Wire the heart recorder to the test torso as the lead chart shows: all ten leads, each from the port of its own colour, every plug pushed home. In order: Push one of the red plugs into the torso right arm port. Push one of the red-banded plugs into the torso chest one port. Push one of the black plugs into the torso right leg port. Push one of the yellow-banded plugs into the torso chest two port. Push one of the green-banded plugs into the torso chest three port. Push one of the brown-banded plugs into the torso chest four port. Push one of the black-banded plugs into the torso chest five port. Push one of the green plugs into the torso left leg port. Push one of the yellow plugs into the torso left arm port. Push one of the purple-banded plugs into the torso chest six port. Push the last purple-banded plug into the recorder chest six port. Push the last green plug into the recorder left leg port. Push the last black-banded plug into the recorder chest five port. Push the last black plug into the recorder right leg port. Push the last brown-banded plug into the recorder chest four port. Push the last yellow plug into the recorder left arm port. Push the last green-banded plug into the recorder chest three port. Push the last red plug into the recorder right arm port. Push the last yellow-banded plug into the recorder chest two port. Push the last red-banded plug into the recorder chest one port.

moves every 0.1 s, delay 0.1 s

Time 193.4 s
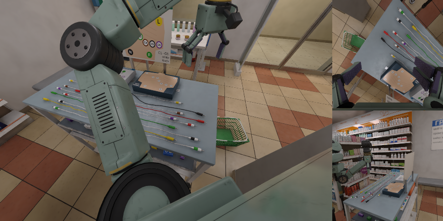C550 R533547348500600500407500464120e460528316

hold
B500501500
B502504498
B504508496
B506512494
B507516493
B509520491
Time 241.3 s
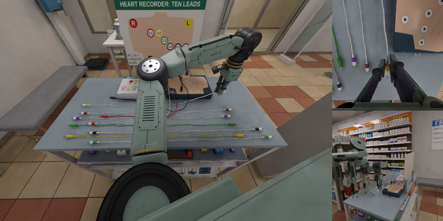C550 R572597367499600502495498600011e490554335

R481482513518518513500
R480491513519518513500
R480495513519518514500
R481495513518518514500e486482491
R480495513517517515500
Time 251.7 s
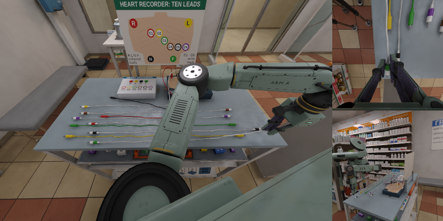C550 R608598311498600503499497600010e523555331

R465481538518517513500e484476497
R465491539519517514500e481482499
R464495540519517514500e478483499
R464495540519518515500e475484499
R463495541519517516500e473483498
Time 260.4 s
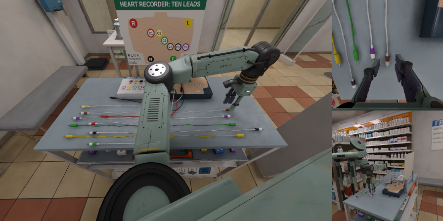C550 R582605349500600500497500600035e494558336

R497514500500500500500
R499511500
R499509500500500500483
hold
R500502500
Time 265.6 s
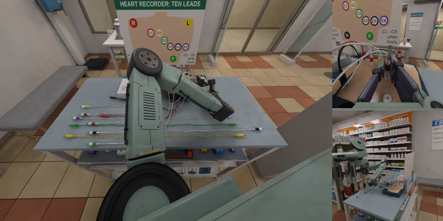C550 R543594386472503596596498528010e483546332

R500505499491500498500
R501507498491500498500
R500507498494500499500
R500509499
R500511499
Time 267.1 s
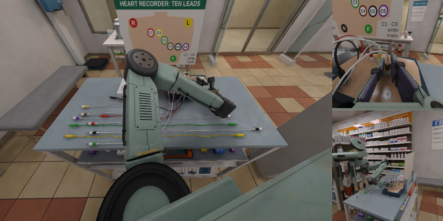C550 R543596386472515595596498529018e480547331

R500500499
R502498491
R505494481e506494499
R510480471500500499500e508487497
R514469464498498496529e512483495
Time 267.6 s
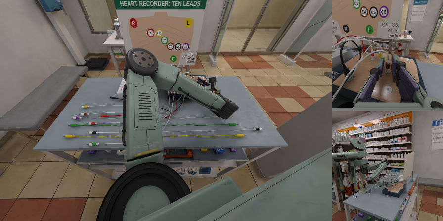C550 R544595382472516595596498528019e480546331

R522474463493495489500e520482495
R530487464488492482500e528485496
R533498468485490478500e529491498
R534503470484489476500e526500501
R533505472484489477500e523505502
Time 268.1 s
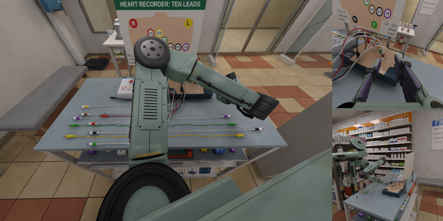C550 R557586363470537588590481540039e491538329

R534505471484489477500e521511504
R533505471484488479500e522510503
R534505471483486480500e522502499
R534505471483485481500e522502498
R533505471484484482500e521507500
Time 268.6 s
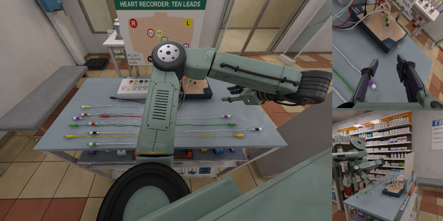C550 R576588348474573564565464567048e504541330

R533505470483483483500e520503498
R534504471482482484500e519503497
R533504471482481486500e519510499
R532505471482481487500e517517502
R531505473483482487500e516516502
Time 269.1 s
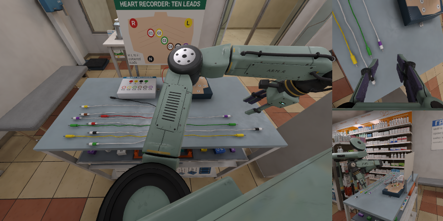C550 R594590332484594530527475593048e516544329

R529506475484483488500
R523513480487487491500
R516519487491491493500
R509518493495495496500
R502512498
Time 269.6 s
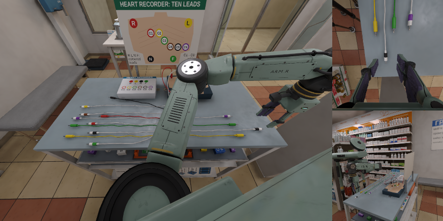C550 R608596320499600501497499600048e522554331

R500506500
hold
R500501500
R500501500
hold
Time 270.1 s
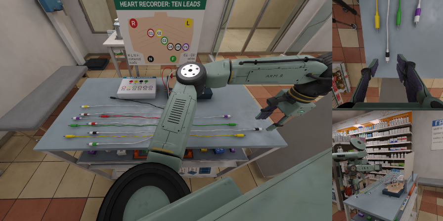C550 R609600319500600500496500600048e521556331

hold
R496507500500500500469
R492514500
R490518500500501500500e488507505
R490519500e487507505
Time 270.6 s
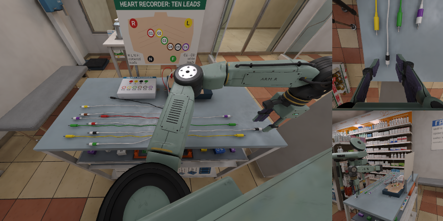C550 R607604319500600500496500600039e520558332

R494517499e491508504
R497513500e497506502
R499511500
R500509500500500500483
R500505500
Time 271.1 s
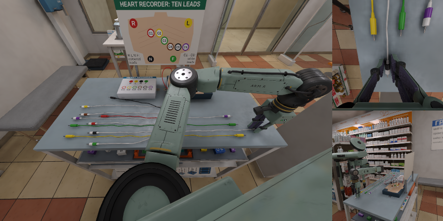C550 R604612319500600500497500600017e516562334

hold
hold
hold
hold
R500502501500500500500
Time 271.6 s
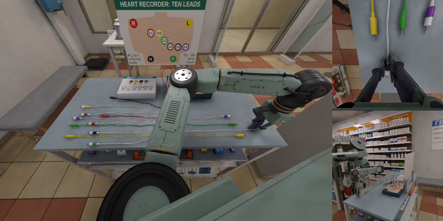C550 R604612319500600500497500600011e516562334

hold
hold
R500491501
R499478502
R497458504502502501500e503475494
R493447508506505504500e503466491
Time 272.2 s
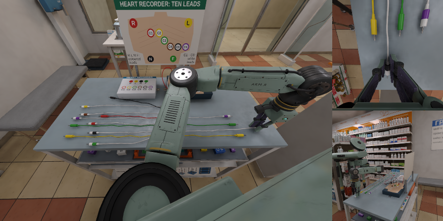C550 R604608319500600500497500600010e516560334

R484454518512511508500e502465490
R476473528517517512500e497471491
R472485535520519515500
R472491535521519515500
R471494535521519516500
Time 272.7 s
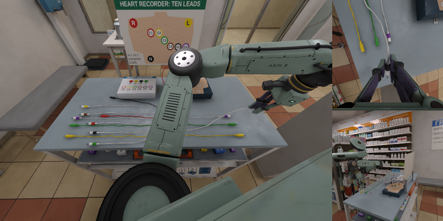C550 R595588330487596524521479595010e515544330

R471495535521519517500e483481495
R471495535520518518500e482479494
R472494534519516519500e483482494
R472494534519515521500e485483493
R471494535519514522500e486483492
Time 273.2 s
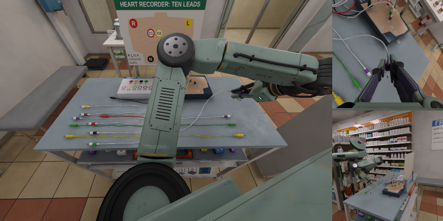C550 R579585349475573564561461569010e506535327

R471493534518512523500e487492497
R472493533517510524500e488498500
R472494533517509525500e488502502
R473494533518509525500e484509506
R474500533517508523500e482513508
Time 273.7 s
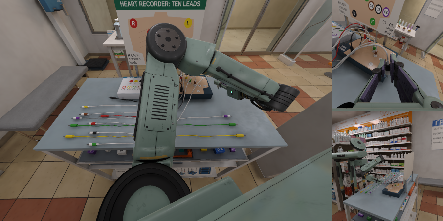C550 R563581368468534588588477541010e498531325

R475508535515507521500e482517509
R482519529510505513500e488519509
R489526522505503506500
R495522514501501502500
R498514509
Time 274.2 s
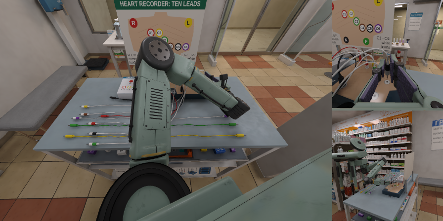C550 R552587384472504596596498528010e491539330

R500506504
R500502501
R500501500
hold
hold
hold
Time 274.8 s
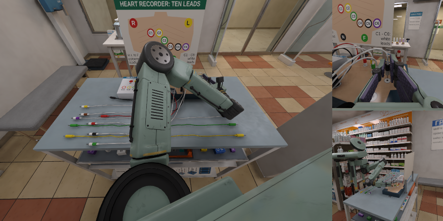C550 R551591386472504596596498528010e491542331

R500501500
R500503499
R500505499
R500505500
R500505500
R500505500
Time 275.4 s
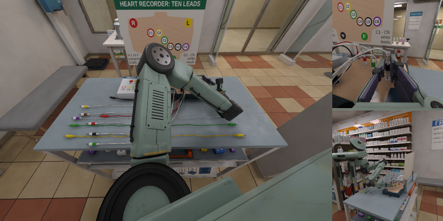C550 R551593386472504596596498528010e492543331

R500504500
hold
hold
hold
R500502499498500500500
R500503499495500499500
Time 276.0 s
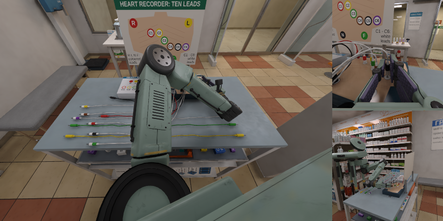C550 R551594386472503596596498528010e492544332

R500504499492500498500
R500506498491500498500
R500507498492500498500
R500508499
R500510499
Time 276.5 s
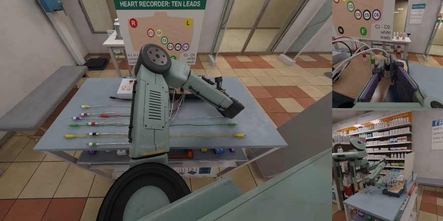C550 R551595386472513595596497529011e489544332

R500511498
R500511499
hold
hold
R500504500
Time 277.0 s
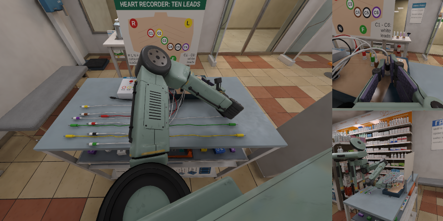C550 R551596386472513595596497529010e490545332

R500501500497500500510
R500500500497500500508
hold
hold
R500500499
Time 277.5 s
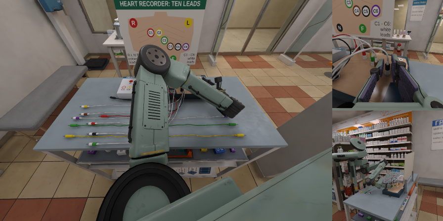C550 R551596386472516595596498529019e489544332

R502498491e503496499
R505494482e506493498
R509480471500500499500
R511469465498499497529
R513474463492495489500e506491496
